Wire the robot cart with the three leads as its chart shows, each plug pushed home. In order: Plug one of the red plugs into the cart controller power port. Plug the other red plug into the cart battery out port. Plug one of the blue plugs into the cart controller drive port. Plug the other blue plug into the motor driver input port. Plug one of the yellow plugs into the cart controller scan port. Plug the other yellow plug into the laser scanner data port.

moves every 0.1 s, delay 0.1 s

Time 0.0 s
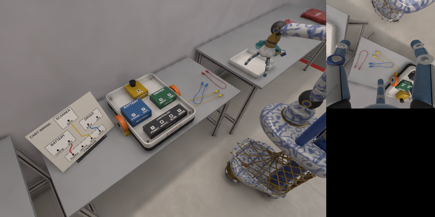C550 R652677485500600500419500441142t500418647i571541647m429541647e709605428

hold
B501502500
B503507501
B507515501
B511523501
B514530502
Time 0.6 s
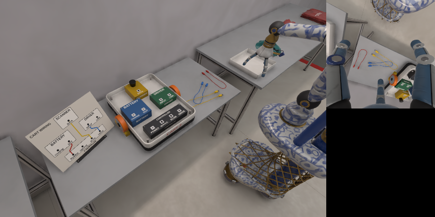C550 R648677484500600500419500441142t500418647i571541647m429541647e706605427

B517537503
B520544503
B522549504
B524554504
B526558504
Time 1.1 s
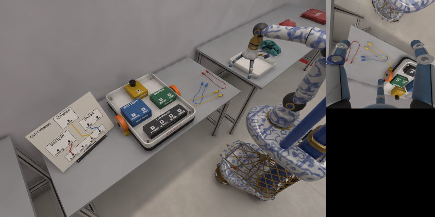C550 R622677479500600500420500440142t500418647i571541647m429541647e683605422

B528562505
B529564505
B530565505
B530565505
B530565505
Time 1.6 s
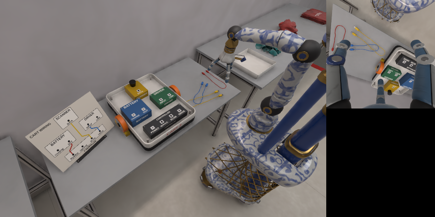C550 R585677470500600500421500439142t500418647i571541647m429541647e648605415

B529564504
B528562504
B526558504
B524554504
B522549504
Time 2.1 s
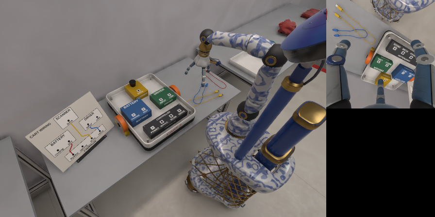C550 R549677460500600500422500437142t500418647i571541647m429541647e612605406

B520543503
B517536503
B513529502
B510522502
B507515501
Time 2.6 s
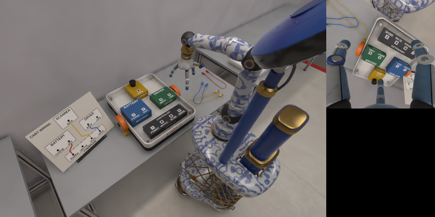C550 R527677454500600500423500437142t500418647i571541647m429541647e589605400

hold
hold
hold
hold
hold
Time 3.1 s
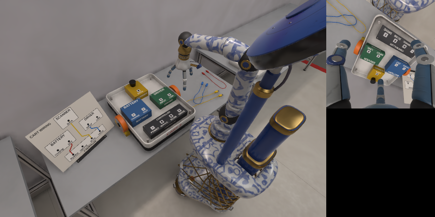C550 R524677454500600500423500436142t500418647i571541647m429541647e585605399

hold
R502501503500503500500t500502500i499499500m501499500
R504504506501507501500t500507500i494497500m506497500
R508508511502514502500t500512500i490494500m510494500
R512512517502521503500t500511500i490495500m510495500
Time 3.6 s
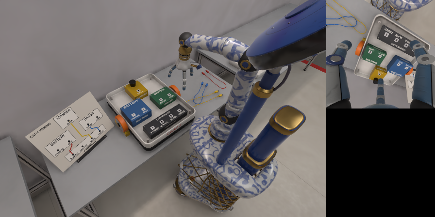C550 R526678455499600501418500442138t500423647i567539647m433539647e585605399

R516517524503529504500t500509500i491495500m509495500
R519520529504534505500t500506500i491495500m509495500
R521521531503536506500t500505500i491494500m509494500
R521521531503537506500t500505500i491494500m509494500
R522522532503538507500t500506500i491495500m509495500
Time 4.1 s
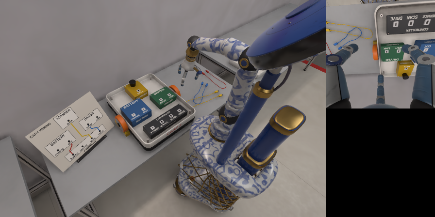C550 R535688470493599508400493496107t500436647i552530647m448530647e586605400

R523522532503539508500t500507500i490495500m510495500
R523523533502539509500t500508500i490495500m510495500
R522523533501539510500t500508500i490494500m510494500
R522523533501539511500t500508500i490494500m510494500
R523523533500539511500t500508500i489494500m511494500
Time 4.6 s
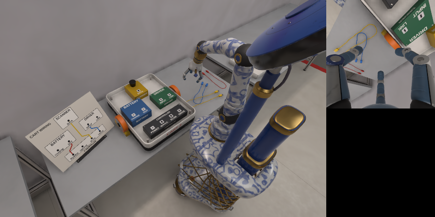C550 R546700487486597517425478562079t500447647i538522647m462522647e583605407

R523523534500539512500t500509500i489494500m511494500
R522523534499539513500t500512499i489493499m511493499
R523523533499539514500t500512499i495497499m505497499
R523523533498538514500t500512500i495497500m505497500
R522522533498536514500t500512500i496498500m504498500
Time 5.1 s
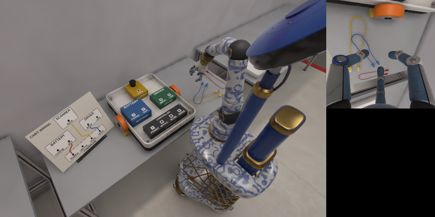C550 R558712506480594527490471595047t500463646i525515646m475515646e580608420

R520522532498534515500t500505500i499499500m501499500
R521522532497535516500t500508497i487492495m513492495
R522522533496536517500t500502500i499499500m501499500
R522523534496536518500t500505499i494497498m506497498
R522523534496536519500t500515495i484491492m516491492
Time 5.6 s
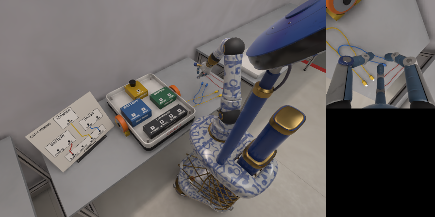C550 R569724523474590535558485581028t500474645i518510645m482510645e580615437

R522523534495535520500t500501501i504502501m496502501
R522523534495535520500
R522523535494535521500i512507505m488507505
R522523534494534522500
R522523534493533523500
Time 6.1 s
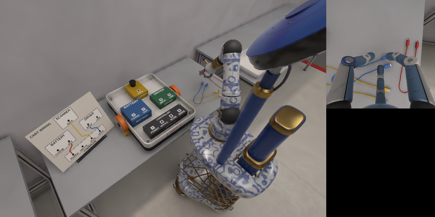C550 R581737541468584544593521528032t500476646i520512646m480512646e586627455

R522523534493532523500
R521522534493531522500
R520521532493530522500
R519521531492528523500
R519522531492527523500
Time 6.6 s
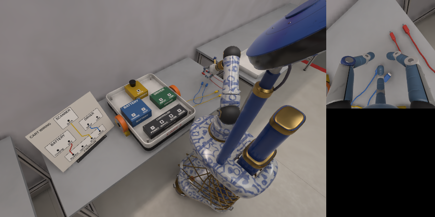C550 R592749559462577551577557471033t500475647i521512646m479512646e595644469

R516520527493523520500
R512516521495518515500
R507510513498512510500
R503506507499507506500
R501503504
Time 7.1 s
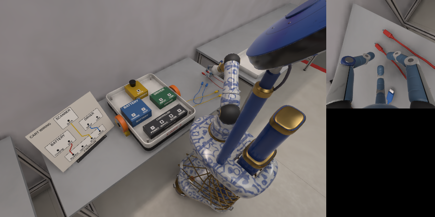C550 R599758570459572556543570443033t500475647i521512646m479512646e601660476

hold
hold
hold
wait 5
R496501504500501500500
R493503509
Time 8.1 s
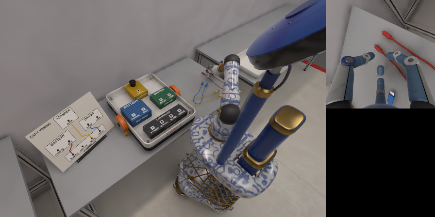C550 R599758570459571557542570442033t500475647i521512646m479512646e602662476

R489505515
R486507518
R487508517
R490510513
R495511508
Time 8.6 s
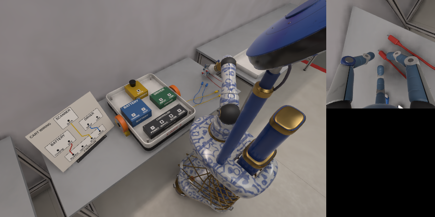C550 R594761578459572557542570442033t500475647i521512646m479512646e599669479

R498511503
R500507500
R500504500
hold
R500502500
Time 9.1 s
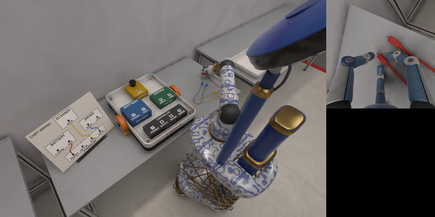C550 R592765580459571557541570442033t500475647i521511646m479511646e598674480

Ri501502501
Rm500503501
Ri501503501
Ri502503501m499504501
hold
R500501500i502504502
Rm499504502
R500502500i502504502m499505502
R500504500t500503500i499501501m502502501
Rt500505500i496498500m505499500
Rt500505500i496498500m505499500
Rt500505500i495499500m505499500
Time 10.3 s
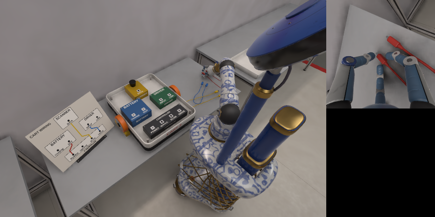C550 R593766580459571557541570442028t500478647i520510646m480510646e599674480

Rt500505500i496499501m504499501
Rt500505500i496499501m504499501
Rt500505500i496499500m504499500
Rt500505500i495499500m505499500
Rt500505500i499501500m501501500
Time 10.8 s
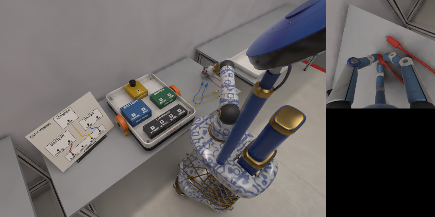C550 R593766580459571557541570442014t500485647i514506647m486506647e599675480

Rt500505500
Rt500505500
Rt500502500i498501500m502501500
Rt500503498i493498497m507498497
Rt500506496i489495495m511495495
Rt500508495i487494493m513494493
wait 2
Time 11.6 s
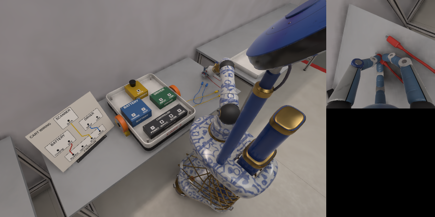C550 R593766580459571557541570442006t500492646i512505646m488505646e599675480

R500499499t500506497
R500497499
R500493500
R500488501
R501478500502501501500
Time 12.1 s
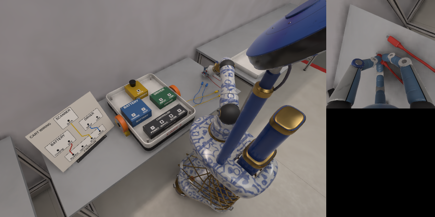C550 R593765580459571557541570442006t500494645i512505646m488505646e599674480

R502468500503502502500t500504498i487496494m513496494
R504458500504502502500
R505452501504503502500
R506445501506504502500i486496493m513496493e498463486
R506440501507504503500e498463484
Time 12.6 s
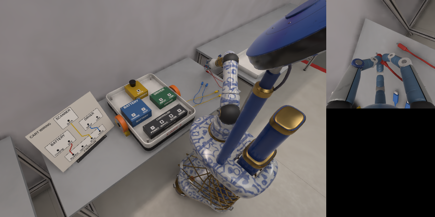C550 R594744580460566564537575445006t500494645i512505647m488505646e599660476

R507440501507504504500
R507441501507504504500i487496493
R507440501507504503500
R506438501507504503500t500503498
R505439501507504504500m513497493
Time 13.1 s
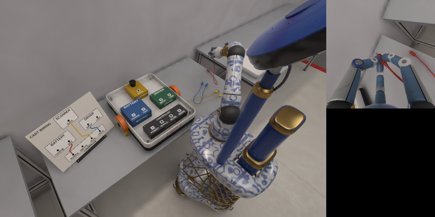C550 R598712581462554575528584453006t500494645i512505646m488505646e599642466

R505441501507504504500
R504440501507504503500
R503438501508504503500t500503499
R501439500508504504500i486497493
R500442500507504504500
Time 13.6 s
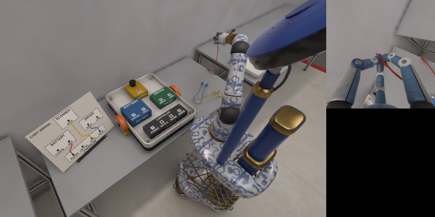C550 R600679582465541584519591463006t500493645i512505646m488505646e598629456

R500448500507503503500
R500453500506503503500
R500456500506503503500m514497493
R499458499505502502500t500502499
R500461499505502502500
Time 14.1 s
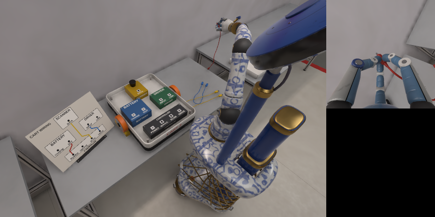C550 R600652582468529590512596473006t500494645i512506646m488506646e596622449

R500463500505502502500
R500462500505502502500
R500463500505503503500
R500469500504502502500
R500475500503501502500
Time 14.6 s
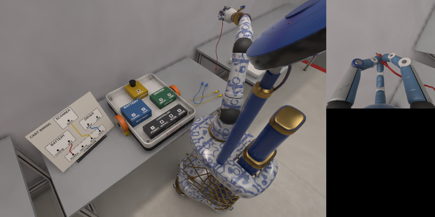C550 R600632582471521593506598481006t500494645i512506646m488506646e595620445

R500483500503501501500
R500489500t500501499
R499495500
R500498500
R500499500t500501500
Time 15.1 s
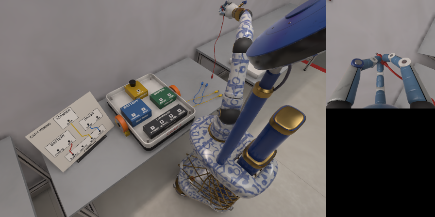C550 R600626582471517594505598483006t500493645i512506646m488506646e595619445

Ri485497493m515497493
hold
hold
hold
hold
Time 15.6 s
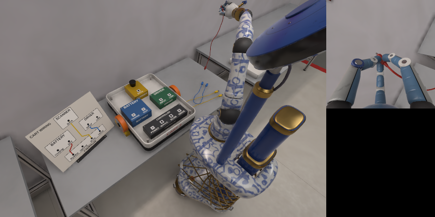C550 R600625582471517594505598484006t500493645i512506646m488506646e595619445

hold
Ri485496492
hold
hold
hold
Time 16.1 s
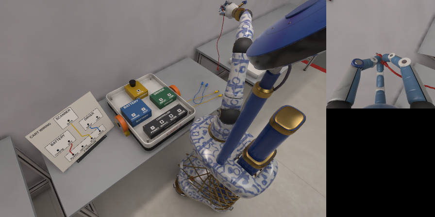C550 R600625582471517594505598484006t500493645i512506646m488506646e595619445

hold
hold
hold
hold
hold
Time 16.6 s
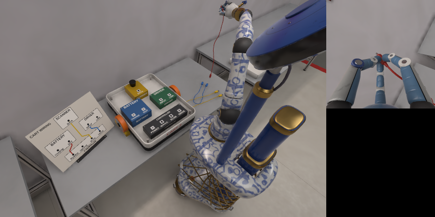C550 R600625582471517594505598484006t500493645i512506646m488506646e595619445

hold
hold
hold
hold
hold
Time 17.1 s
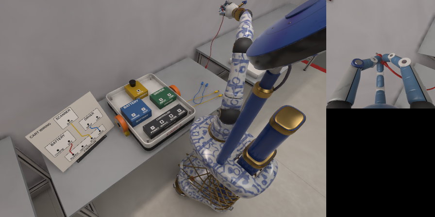C550 R600625582471517594505598484006t500493645i512506646m488506646e595619445

hold
hold
hold
hold
hold
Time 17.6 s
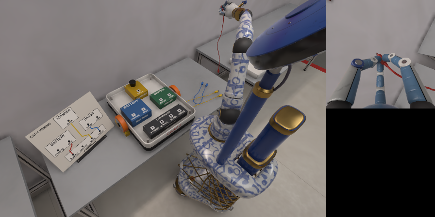C550 R600625582471517594505598484006t500493645i512506646m488506646e595619445

hold
hold
hold
hold
hold
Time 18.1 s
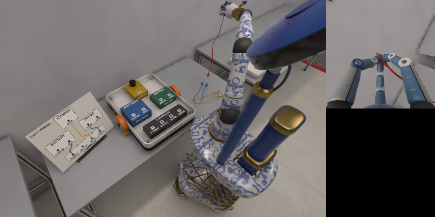C550 R600625582471517594505598484006t500493645i512506646m488506646e595619445

hold
hold
hold
hold
hold
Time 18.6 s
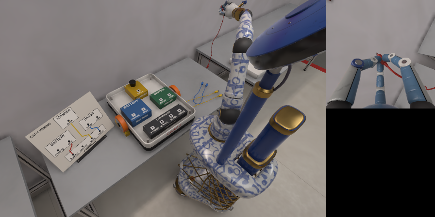C550 R600625582471517594505598484006t500493645i512506646m488506646e595619445

hold
hold
hold
hold
hold
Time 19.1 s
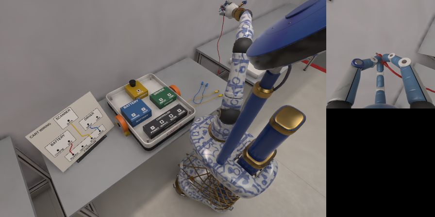C550 R600625582471517594505598484006t500493645i512506646m488506646e595619445

hold
hold
hold
hold
hold
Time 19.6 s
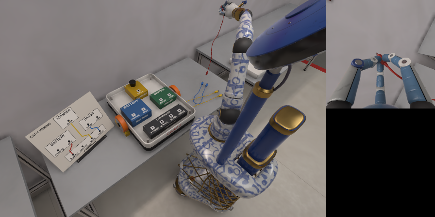C550 R600625582471517594505598484006t500493645i512506646m488506646e595619445

hold
hold
hold
hold
hold
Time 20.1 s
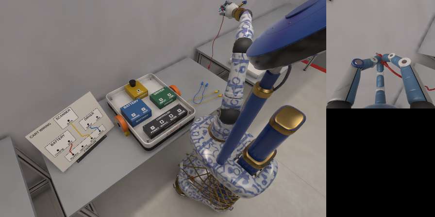C550 R600625582471517594505598484006t500493645i512506646m488506646e595619445

hold
hold
hold
hold
hold
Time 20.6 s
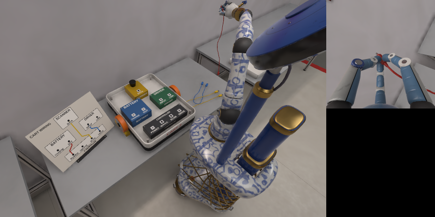C550 R600625582471517594505598484006t500493645i512506646m488506646e595619445

hold
hold
R500500500e504499498
Re511499496
Re515499495
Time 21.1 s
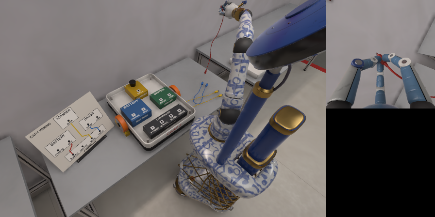C550 R600625582471517594505598484006t500493645i512506646m488506646e596619444

Re516500496
R499500500e516501496
Re516502497
Re516502497
Re515502497
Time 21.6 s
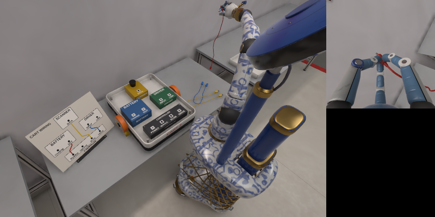C550 R600625582472517594505599484006t500493645i512506646m488506646e604619442

Re514503498
R498500498
R497499497
R493498493500499500500
R490497490500498500500
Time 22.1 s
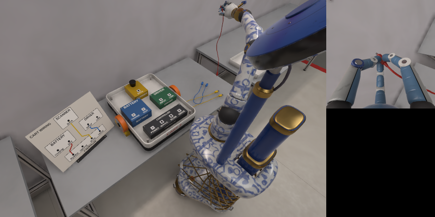C550 R599625581471517594505599484006t500493645i512506646m488506646e609620441

R486496487499497500500
R482495484499497500500
R480494481500497500500
R478493478500496500500
R473492474499495500500
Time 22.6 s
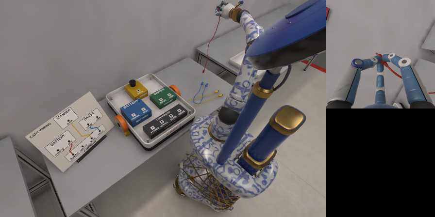C550 R590623573467517593506599484006t500493645i512506646m488506646e606615434

R468491471499495500500
R464490467499494499500e486487471
R461489463499493499500
R459489460499493500500
R454488457499493500500
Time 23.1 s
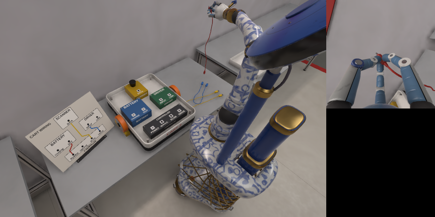C550 R572617555458518589508598484006t500493645i512506646m488506646e599608420

R453487456499492499500
R453487456499492499500
R454487456499492500500
R453487456499492500500
R453488455499492500500e470504466
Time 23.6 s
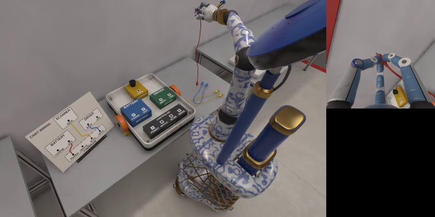C550 R547611531447519582511598484006t500493645i512506646m488506646e582605400

R454489456499492500500e471506467
R453490455499492500500e475508468
R454490455499492500500e480509469
R456491457500492500500e483509471
R457492459500492500500e486509474
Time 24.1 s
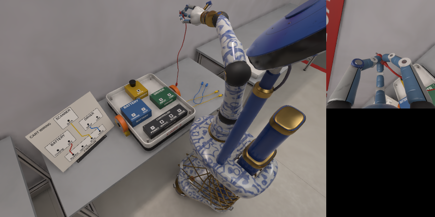C550 R523606507436520574513598485006t500493645i512506646m488506646e568608382

R456493458499492500500e488510475
R454493456499492500500e490512475
R455494455500492500500e486514476
R455495455500492500500e480517477
R454495456500492500500e483516479
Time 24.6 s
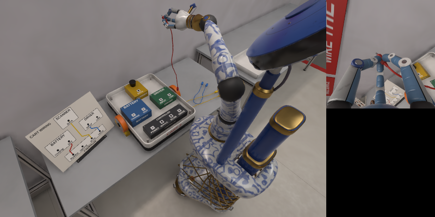C550 R499602483427520565515598487006t500493645i512506646m488506646e561614368

R454495456500492500500e490513481
R455496455500492500500e494511483
R455497455500492500500e495511485
R454497455500492500500e494511487
R455497455500492500500e494510488
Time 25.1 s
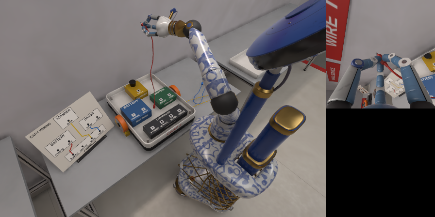C550 R474600459418520554517598489006t500493645i512506646m488506646e554622358

R456498455500492500500e493510490
R456499455500492501500e493510492
R455501456500492501500e492510493
R456504456500492501500e491510494
R459506458500493500500
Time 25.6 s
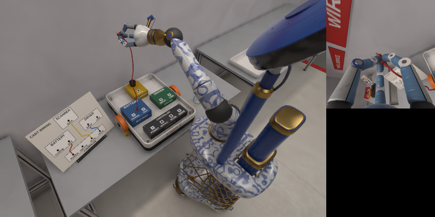C550 R450600434412520543518598491006t500493645i512506646m488506646e550628353

R460508459500493500500
R460511459500493501500
R459514458500493501500e487514495
R459517457501492501500e484516495
R458519458501492501500
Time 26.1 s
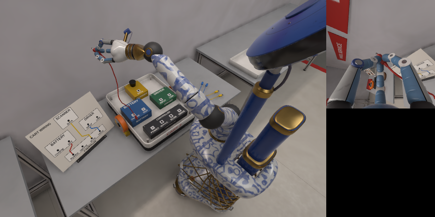C550 R428606411407519532518598493006t500493645i512506646m488506646e544634350

R459521459500493501500
R461523460500493501500
R464526462500493501500
R468527467500494501500
R480518479
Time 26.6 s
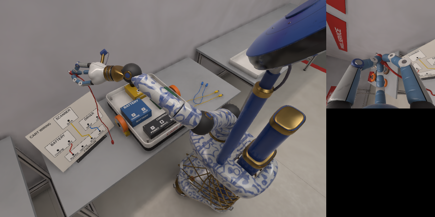C550 R407619389404518520518598496006t500493645i512506646m488506646e535643349

hold
R501499500500499500500
R501499501
hold
hold
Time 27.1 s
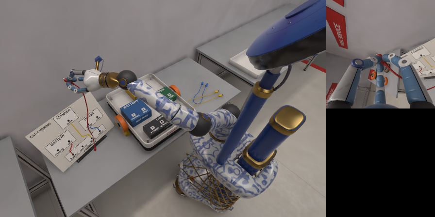C550 R404622385403518518518598496006t500493645i512506646m488506646e533645349

hold
hold
R501499501
Re498504499
hold
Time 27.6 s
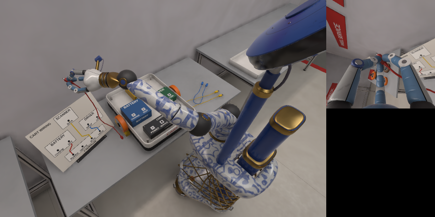C550 R404622386403518518518598496006t500493645i512506646m488506646e533645349

hold
hold
Rt500504498i481494489m519495489e502497501
Rt500510494i475491483m526491483e509485504
R500500501t500511494i474491482m527491482e515474509
